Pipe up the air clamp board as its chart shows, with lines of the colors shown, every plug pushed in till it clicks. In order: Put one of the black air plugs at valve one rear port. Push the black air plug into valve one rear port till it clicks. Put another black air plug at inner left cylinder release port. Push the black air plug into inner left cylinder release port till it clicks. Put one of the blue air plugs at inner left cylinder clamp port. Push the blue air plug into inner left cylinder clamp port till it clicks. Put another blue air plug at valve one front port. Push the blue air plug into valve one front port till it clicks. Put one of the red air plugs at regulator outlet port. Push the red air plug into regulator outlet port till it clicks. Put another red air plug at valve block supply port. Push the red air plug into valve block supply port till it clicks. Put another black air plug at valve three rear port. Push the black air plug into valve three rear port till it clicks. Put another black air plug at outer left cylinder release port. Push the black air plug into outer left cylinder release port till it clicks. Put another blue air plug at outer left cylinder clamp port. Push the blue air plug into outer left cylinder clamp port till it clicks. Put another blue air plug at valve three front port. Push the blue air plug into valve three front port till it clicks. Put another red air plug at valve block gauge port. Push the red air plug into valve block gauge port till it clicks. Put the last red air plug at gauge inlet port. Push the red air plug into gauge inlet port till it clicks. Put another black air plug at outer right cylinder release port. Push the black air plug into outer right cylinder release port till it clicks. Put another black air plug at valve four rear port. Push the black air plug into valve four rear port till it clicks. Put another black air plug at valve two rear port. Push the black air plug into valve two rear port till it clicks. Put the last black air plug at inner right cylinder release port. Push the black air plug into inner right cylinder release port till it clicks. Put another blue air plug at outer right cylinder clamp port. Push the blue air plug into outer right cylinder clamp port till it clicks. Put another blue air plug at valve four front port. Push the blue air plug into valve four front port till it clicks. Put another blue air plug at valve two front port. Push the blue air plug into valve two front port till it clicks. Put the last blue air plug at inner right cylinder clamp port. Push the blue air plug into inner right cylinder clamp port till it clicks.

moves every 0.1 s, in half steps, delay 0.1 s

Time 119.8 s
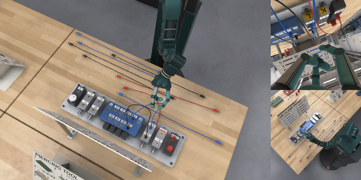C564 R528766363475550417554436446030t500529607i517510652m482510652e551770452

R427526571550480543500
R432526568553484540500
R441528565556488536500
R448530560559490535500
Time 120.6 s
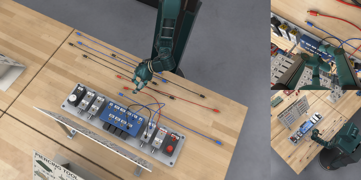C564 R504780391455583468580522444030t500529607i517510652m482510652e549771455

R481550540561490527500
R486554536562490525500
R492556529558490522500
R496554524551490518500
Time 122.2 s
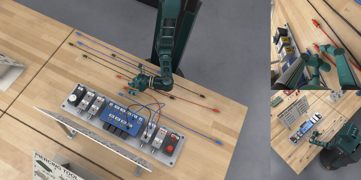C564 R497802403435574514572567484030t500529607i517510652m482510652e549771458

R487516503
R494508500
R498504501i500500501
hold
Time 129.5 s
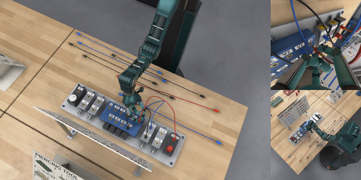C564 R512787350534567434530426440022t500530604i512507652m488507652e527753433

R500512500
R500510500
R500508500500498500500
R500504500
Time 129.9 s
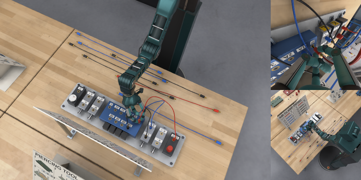C564 R512789350534567434530426440022t500530604i512507652m488507652e527753434

hold
hold
R500506500
R500510500
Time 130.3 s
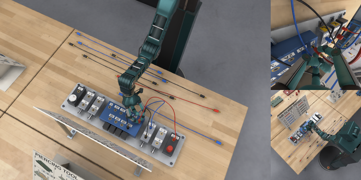C564 R512789350535567435530426440022t500530604i512507652m488507652e527753434

R500512500
R500514500
hold
hold
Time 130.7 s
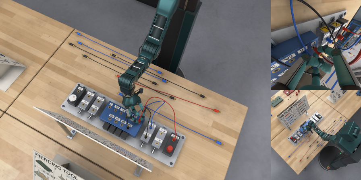C564 R512790350535567434530426440022t500530604i512507652m488507652e527753434

hold
hold
Rt500500502i503502499m497502499
Rt500499500i507504499m493504499
Rt500499499i507504499m493504499
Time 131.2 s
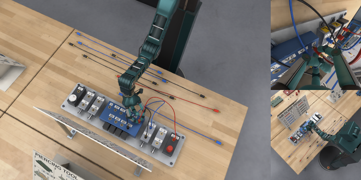C564 R512791350535567434530426440024t500530605i513508652m486508652e527754434

Ri507504500m492504500
Rt500499501i502501501m498501501
Ri499499501m502499501
Rt500500502
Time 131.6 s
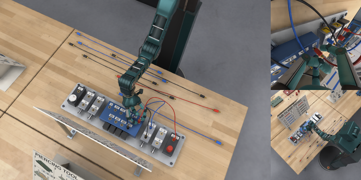C564 R512791350535567435530426440034t500529603i520511652m480512652e527754434

Rt500500503
hold
hold
R501490498503502503500t500500502
R501480496507502504500
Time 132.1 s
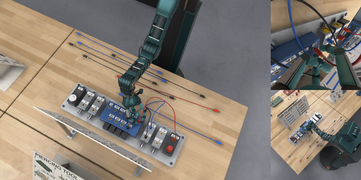C564 R512791350535568435530426440030t500530605i518510652m482510652e527753434

R500474494509502506500
R502476494509502506500
R501484496
hold
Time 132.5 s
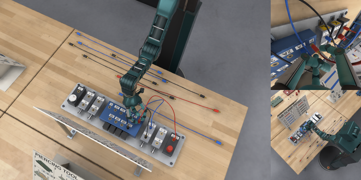C564 R512786349530573438532431435030t500530607i518510652m483510652e528751430

hold
hold
Ri490494499m510494499
hold
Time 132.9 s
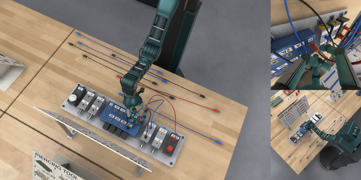C564 R512786349530573439532431435030t500530607i517510652m483510652e527751430

Ri490494498m510494498
Ri489494496m509495497
Ri487493494m513493494
hold
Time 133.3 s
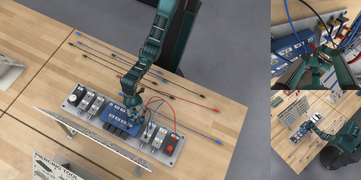C564 R512786349530573438532431435017t500530607i509505652m491505652e527751430

R500502500502500501500
hold
Rt500499497
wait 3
R501504502
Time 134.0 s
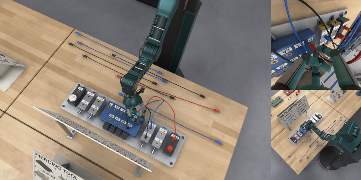C564 R512786349530573439533432435017t500529604i509505652m491505652e527751430

R503504503
R503508503
R502512501
R502518501
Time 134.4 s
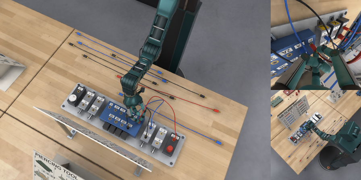C564 R512786350530573439533432435017t500529604i509505652m491505652e528751430

R502522501
R502526501
R502528501
hold
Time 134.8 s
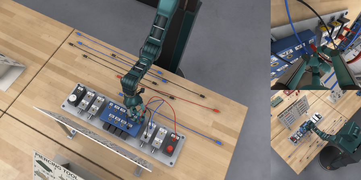C564 R512788349530572438533431436017t500529604i509505652m491505652e528752431

R501520502
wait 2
R501514502
R501506502
R501500502
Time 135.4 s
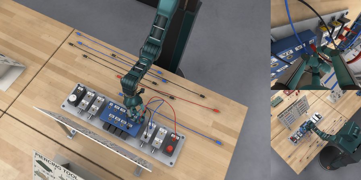C564 R512788349530572438533431435017t500529604i509505652m491505652e528752431

R501496502
hold
hold
hold
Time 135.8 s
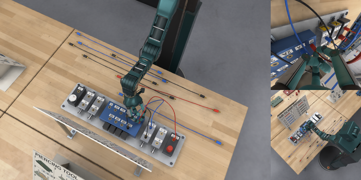C564 R512787350530573439533432434017t500529604i509505653m491505653e528751430

R500498500i508504500m492504500
hold
Rt500500501i508504499m492504499
Ri506504500m494504500
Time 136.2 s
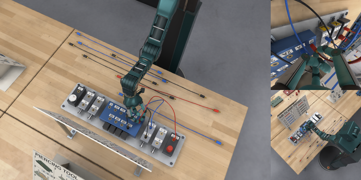C564 R512787350530573439533432434025t500529604i514508652m485508652e528751430

Rt500501502i502501500m498501500
Ri500500501
hold
hold
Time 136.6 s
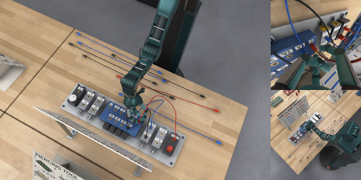C564 R512787350530573439533432434030t500530606i518510652m482510652e528751430

hold
hold
R497488510494500500500
R493474519487500501500
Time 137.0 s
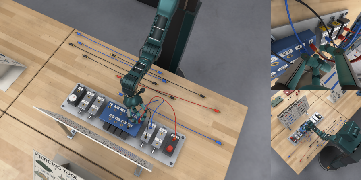C564 R512787350530573439533432435030t500530606i517510653m482510652e528752431

R490460528479502502500
R490446535471504500500
R499432541463516490500
R512426547463530477500
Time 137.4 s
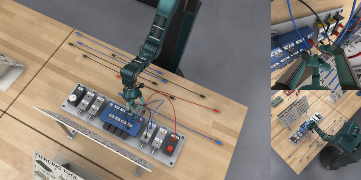C564 R510777356528561426531421447030t500530606i517510653m482510652e529758442

R527440547470538465500
R536462543479542455500
R541484538489544449500
R544496535498544446500
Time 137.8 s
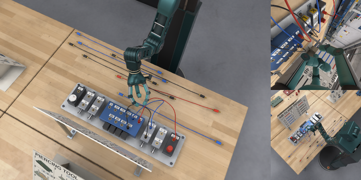C564 R516765365516539409494409460030t500530606i517510653m482510652e537765456

R547506534507540444500
R545512533511538443500
R545516531517536445500
R545518531521534446500
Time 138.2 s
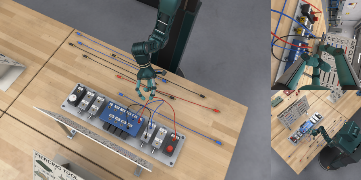C564 R525766372504540409447423464030t500530606i517510653m482510652e543767465

R543522532525532445500
R542524530527530445500
R538526529532528444500
R536526528534526445500
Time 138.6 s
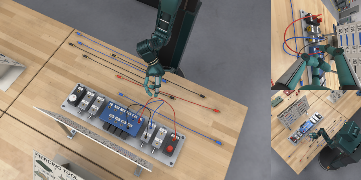C564 R534771379502556417415458469030t500530606i517510653m482510652e546768469

R536530528535526447500
R536532527535524447500
R535532524537524448500
R531534523538522446500
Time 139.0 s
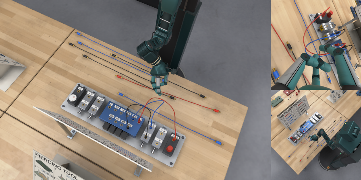C564 R543778385514573433402502481030t500530606i517510653m482510652e547768471

R530536521540522447500
R528538518539522448500
R527542516539522448500
R523546513538520450500
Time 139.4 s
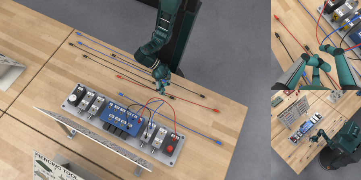C564 R550786390535580452409541504030t500530606i517510653m482510652e547768472

R521548508537520454500
R517544505534518458500
R512532503525514468500
R506520502515510481500
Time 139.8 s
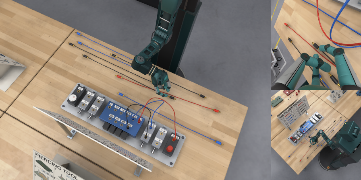C564 R554796392556576467430564530030t500530606i517510653m482510652e547768471

R504510501506504491500
R502504501
hold
hold
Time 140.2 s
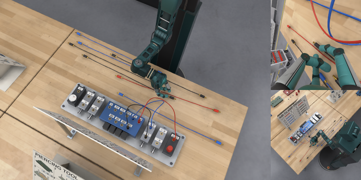C564 R555798392559574469435567535030t500530606i517510653m482510652e546768471

hold
hold
R505504497501498502500
R512508493502494507500
R518514486504492509500
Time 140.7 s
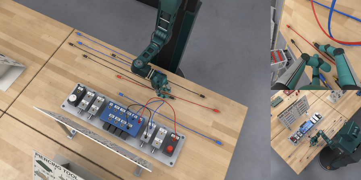C564 R556798392558576470432565534030t500530606i517510653m482510652e546768470

R523518485506490510500
R520518489
R512514493
R502510492
